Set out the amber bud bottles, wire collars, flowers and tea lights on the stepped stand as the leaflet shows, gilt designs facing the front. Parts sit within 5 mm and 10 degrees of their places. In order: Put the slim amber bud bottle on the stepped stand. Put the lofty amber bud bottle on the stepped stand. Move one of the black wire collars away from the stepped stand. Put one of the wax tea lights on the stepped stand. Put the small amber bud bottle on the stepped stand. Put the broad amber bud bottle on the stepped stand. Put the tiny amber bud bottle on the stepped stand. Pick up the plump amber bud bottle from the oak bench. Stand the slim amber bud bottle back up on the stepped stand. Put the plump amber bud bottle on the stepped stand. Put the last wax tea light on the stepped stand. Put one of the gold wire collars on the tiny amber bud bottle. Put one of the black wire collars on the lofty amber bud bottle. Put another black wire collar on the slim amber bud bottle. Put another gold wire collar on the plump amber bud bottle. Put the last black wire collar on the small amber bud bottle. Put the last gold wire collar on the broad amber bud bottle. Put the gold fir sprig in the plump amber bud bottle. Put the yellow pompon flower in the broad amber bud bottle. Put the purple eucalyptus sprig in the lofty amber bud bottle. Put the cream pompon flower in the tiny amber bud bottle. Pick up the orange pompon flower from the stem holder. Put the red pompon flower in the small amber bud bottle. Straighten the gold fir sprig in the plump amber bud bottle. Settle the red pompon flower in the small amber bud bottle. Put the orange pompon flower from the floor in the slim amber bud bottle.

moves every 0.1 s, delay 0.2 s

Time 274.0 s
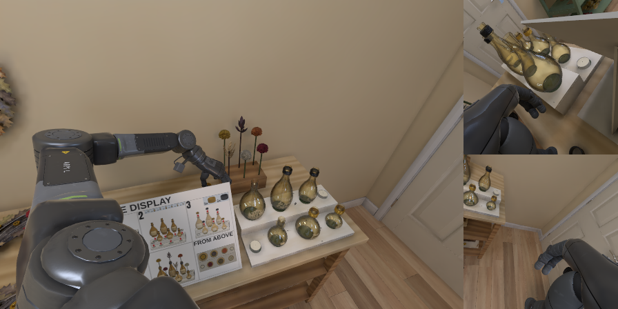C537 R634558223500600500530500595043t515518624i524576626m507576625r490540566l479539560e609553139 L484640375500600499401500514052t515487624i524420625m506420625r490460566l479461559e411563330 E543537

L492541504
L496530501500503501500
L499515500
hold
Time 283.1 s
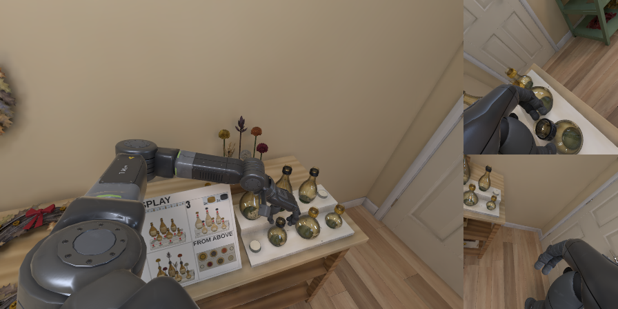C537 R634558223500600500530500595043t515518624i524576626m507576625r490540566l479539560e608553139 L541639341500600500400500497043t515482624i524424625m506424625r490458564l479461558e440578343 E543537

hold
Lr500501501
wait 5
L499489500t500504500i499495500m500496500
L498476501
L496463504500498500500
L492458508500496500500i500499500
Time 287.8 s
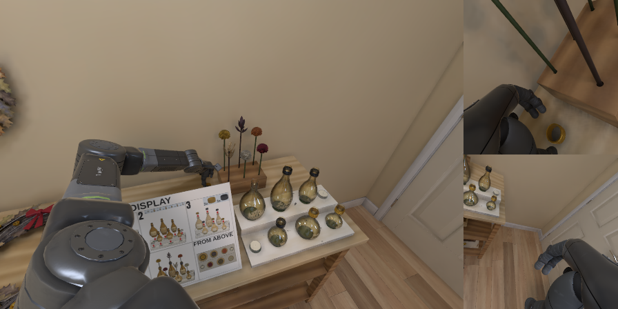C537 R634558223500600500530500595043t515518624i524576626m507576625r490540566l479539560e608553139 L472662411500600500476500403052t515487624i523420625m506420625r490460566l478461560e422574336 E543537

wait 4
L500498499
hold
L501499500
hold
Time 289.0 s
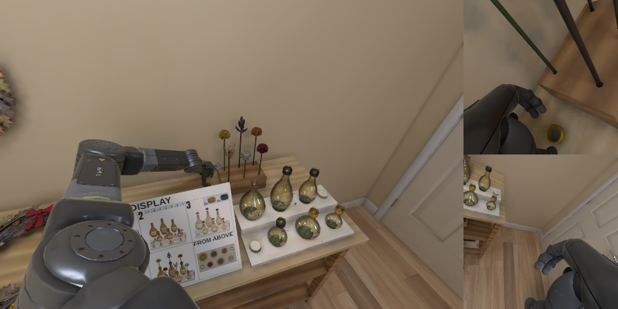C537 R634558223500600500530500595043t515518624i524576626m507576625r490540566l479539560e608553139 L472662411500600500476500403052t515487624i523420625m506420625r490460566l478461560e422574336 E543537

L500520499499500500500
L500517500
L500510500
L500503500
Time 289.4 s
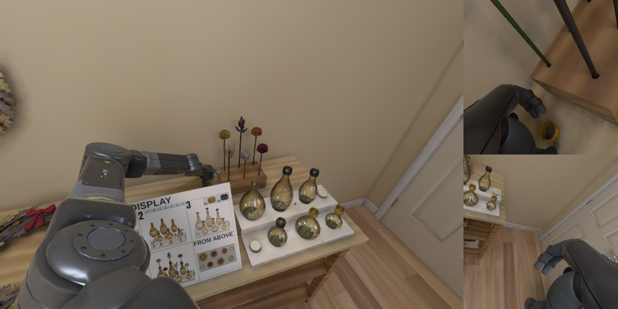C537 R634558223500600500530500595043t515518624i524576626m507576625r490540566l479539560e608553139 L472668411500600499476499403052t515487624i523420625m506420625r490460566l478461560e424576336 E543537

hold
Lt500497500i500503500m500503500
Lt500491500i500508500m500508500
Lt500488500i500512500m500512500
Lt500496500i500502500m500501500
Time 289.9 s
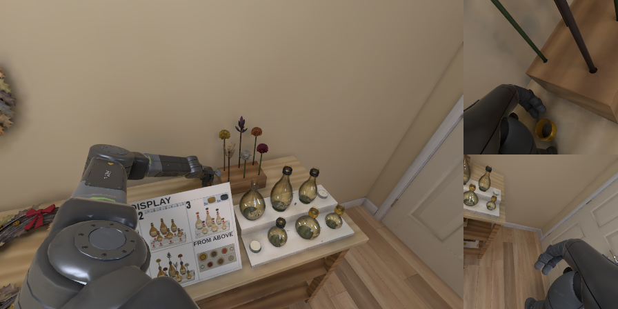C537 R634558223500600500530500595043t515518624i524576626m507576625r490540566l479539560e608553139 L472670411500600500476500403051t515486624i523420625m506420625r490460566l478461560e426578337 E543537

Lt501485497i499507499m500506498r500500498l500499498
Lt500499500i500503500m500503500r500500501l501500500
Lt500498500r500500501
Lt500499500i500502499m500500501r500500501
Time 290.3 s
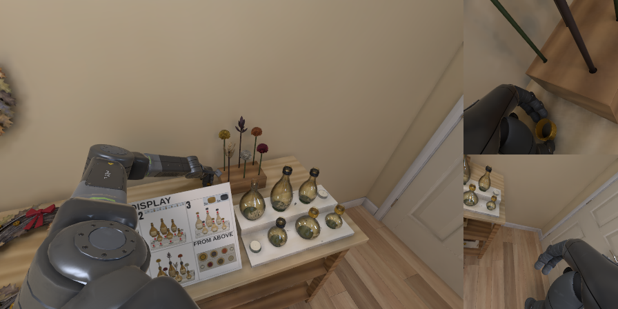C537 R634558223500600500530500595043t515518624i524576626m507576625r490540566l479539560e608553139 L472670411500600500476500403033t515476624i523428625m506428625r490460566l478461560e426578337 E543537

Lt502482495i499507498m500505498r500499498l500500498
Lt504469489i498513496m499512495r500500497
Lt504469488i498515496m499514494r500500497l501500497
Lt503470488i498518495m499516494r500500497l501499497
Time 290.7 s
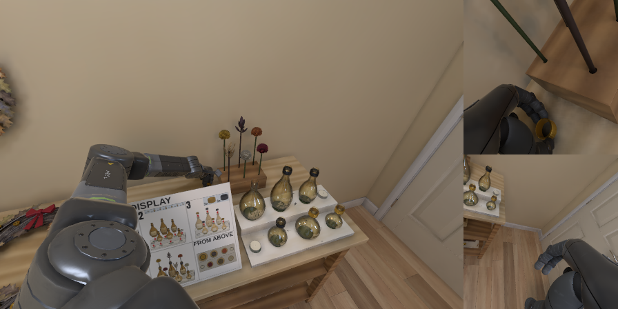C537 R634558223500600500530500595043t515518624i524576626m507576625r490540566l479539560e608553139 L472670411500600500476500403027t515473623i523431625m506431625r490460566l479461559e425578337 E543537

Lt503472489i499518495m500515494r500500497
Lt502475491i499516496m500513495r500500497l500500498
Lt502478493i499513497m500510497r500500497l500500498
Lt501483495i498510498m500508498l500500498
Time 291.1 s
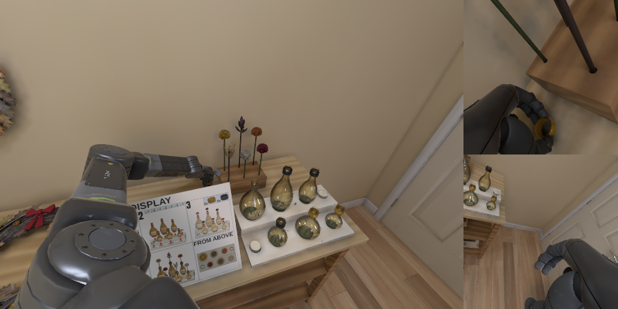C537 R634558223500600500530500595043t515518624i524576626m507576625r490540566l479539560e608553139 L472670411500600500476500403024t515471623i523431625m505432624r490460562l479460556e425578337 E543537

L500493500t501490498i499507499m501504499r500499497l500499498
L500481500t500493498i499505499m501503499l500499498
L502467497t500495499i500504499m500502499
L504456491t500496499i500503499m500501499r499499499l500499499
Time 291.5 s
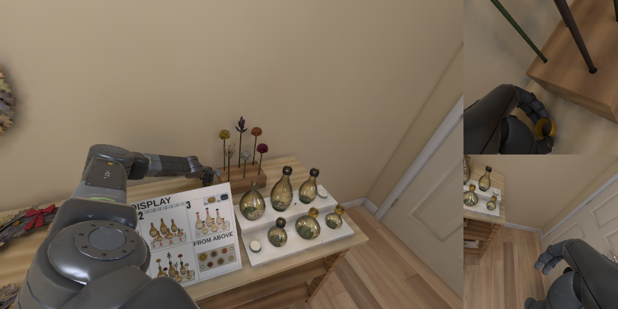C537 R634558223500600500530500595043t515518624i524576626m507576625r490540566l479539560e608553139 L472669411500600499476499403026t515472624i523431625m506432625r490460559l479460553e425577336 E543537

L508453481t501494499m500502499r499498500
L513456470t501489497i499506499m500504499
L517462462t502484495i499508498m500507498r500499499
L520466459t502483495i498509498
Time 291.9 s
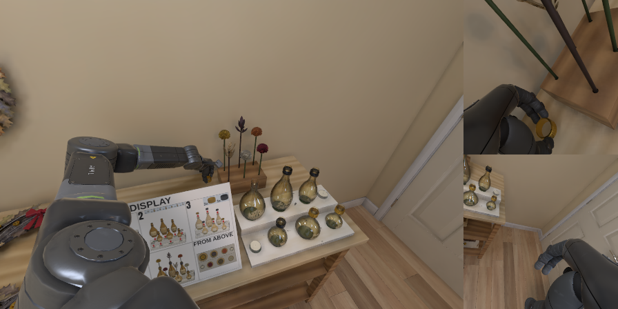C537 R634558223500600500530500595043t515518624i524576626m507576625r490540566l479539560e608553139 L474654408500600500477500403027t515473624i524431625m506431625r490458557l478459552e418570334 E543537

L522467458i498510498m500508498
L524467459l500500499
L527467461
L530467465m499507498r500499499
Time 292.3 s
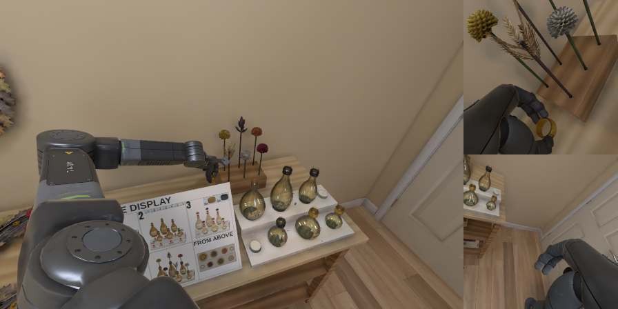C537 R634558223500600500530500595043t515518624i524576626m507576625r490540566l479539560e609553139 L481639392500600500477500403026t515472623i523431625m507432625r490457557l478459552e411563330 E543537

L533467468t501486497i499509498m500506498
L537467471t501487497i499508498m500505498
L539467474t501488497e522505517
L542467477t501490498i500506499m500504499e531504521
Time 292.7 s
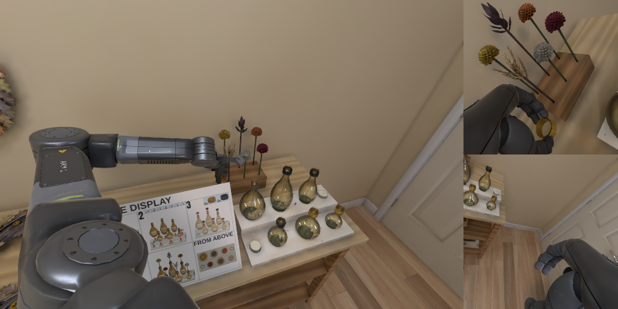C537 R634558223500600500530500595043t515518624i524576626m507576625r490540566l479539560e609553139 L492626377500600500477500403026t515472624i523431626m506432625r490457556l478459551e412562331 E543537

L542467480500500500500t501492498m500503499
L541470480t501493499i500505499m500502500
L535476483t501494499i499504499
L524490488t501495499m500501500r500501501l501500501
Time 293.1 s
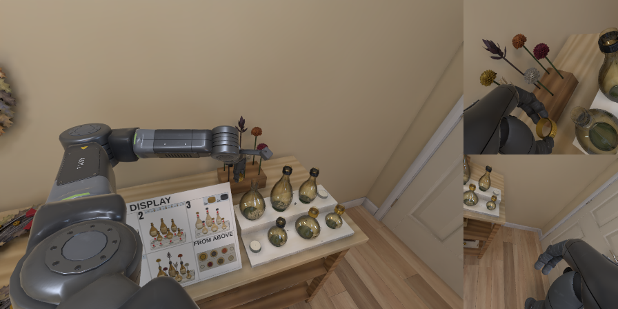C537 R634558223500600500530500595043t515518624i524576626m507576625r490540566l479539560e608553139 L508612367500600500477500403026t515473624i524431626m507432625r490457556l478459551e423564338 E543537

L514499494t501496499i499503499r500501502l501500502
Lt501497499i500502499m500500499r500501503l501501503
Lt500498499r500501503l501501503
Lt500494498i500503499m500502499r500501503
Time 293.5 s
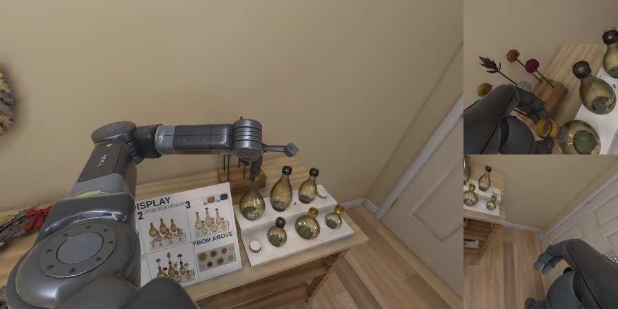C537 R634558223500600500530500595043t515518624i524576626m507576625r490540566l479539560e608553139 L519607362500600500477500403027t515473624i524431626m507431626r490458557l478459551e434566343 E543537

Lt501490498i499506499m500504499r500500501l500500501
Lt502483495i499509498m500507498r500500499
Lt503475492i498514497m499511497r500499498l500499498
L500501500499500499500t502477493i498513497m499510497r500499497
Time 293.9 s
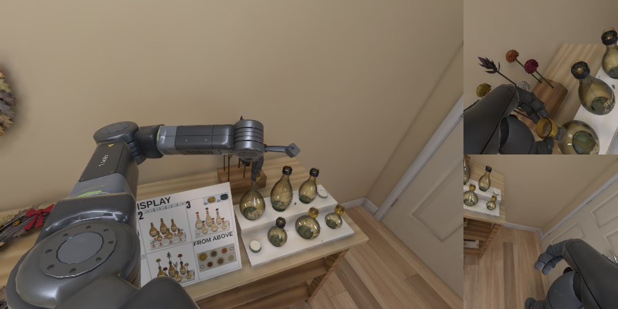C537 R634558223500600500530500595043t515518624i524576626m507576625r490540566l479539560e608553139 L520607362500600500477500403027t515473624i524431625m507431625r490458560l479460554e435566343 E543537

L499503500498500497500t502479494i498512497m499509497l500499498
L498506501497500497500t502483495i499511497m500507497r500499498l500499498
L498509501498500498500t501487496i499509497m500505498
L499512500499500499500t501490497i499507498m500503499
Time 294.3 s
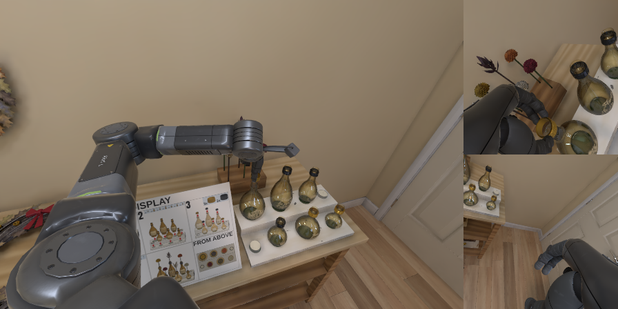C537 R634558223500600500530500595043t515518624i524576626m507576625r490540566l479539560e608553139 L520608362502600499477499403025t516471624i523431626m506432625r490457557l478459552e434566343 E543537

L499513500499500499500t501493498i499506499m500502500
L500513500t501491498
L499513500t501487497i499508499m500505499
L500510500t500493499i499504499m500503499
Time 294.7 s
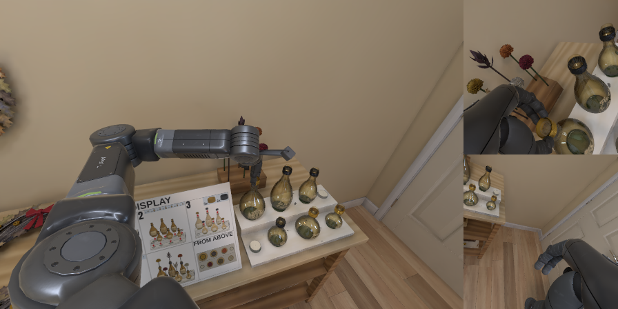C537 R634558223500600500530500595043t515518624i524576626m507576625r490540566l479539560e608553139 L520612362504600496476497403026t515472624i524431625m506432625r490457556l478458551e432567342 E543537

Lt500501500i500500499m500500499
Li500499500m500499500
Lt500502500i500498500m500498500
Lt500502500i500498500m500497500
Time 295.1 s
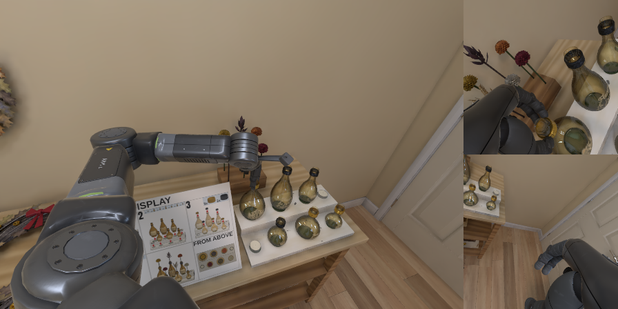C537 R634558223500600500530500595043t515518624i524576626m507576625r490540566l479539560e608553139 L519616362504600496476497403027t515473624i523431625m506432625r490457556l478458551e432569342 E543537

Lt500503500i500497500m500497500
Lt500507500i500495500m500494500r500502503l501502502
Lr500501504l500501503
Lt500505500r500502506l501502506
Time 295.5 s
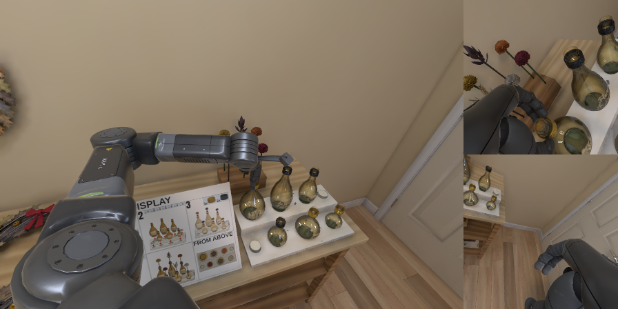C537 R634558223500600500530500595043t515518624i524576626m507576625r490540566l479539560e608553139 L519616362504600496476497403032t515476624i524428625m506429625r490457556l478458551e432569342 E543537

Lr500501503l500500504
Lr500500502l500501502
Lr500500502l500500502
hold
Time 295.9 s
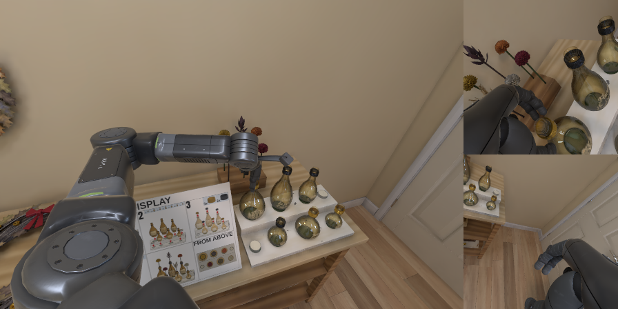C537 R634558223500600500530500595043t515518624i524576626m507576625r490540566l479539560e608553139 L519616362504600496476497403043t515482624i523424625m506424625r490459562l479460556e432569342 E543537

hold
Lr500500502l500500501
Ll500500501
L499500501
Lr500501501
Ll501501501
hold
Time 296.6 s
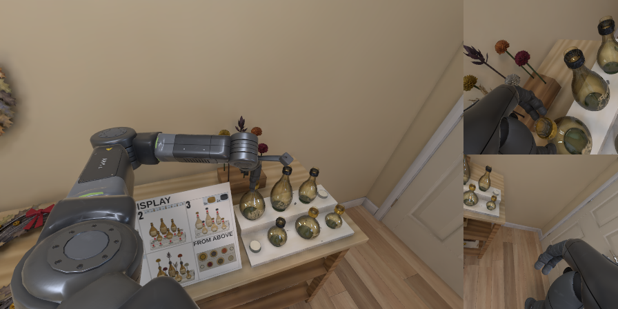C537 R634558223500600500530500595043t515518624i524576626m507576625r490540566l479539560e608553139 L519616362504600496476497403043t515482624i523424625m506424625r490459565l478460559e432569342 E543537

hold
L499489500t500506500i500494500m500494500
L499479501t500512500i500489500m500489500
L495473509501501500500
L491475519501503501500
L485479532501505501500
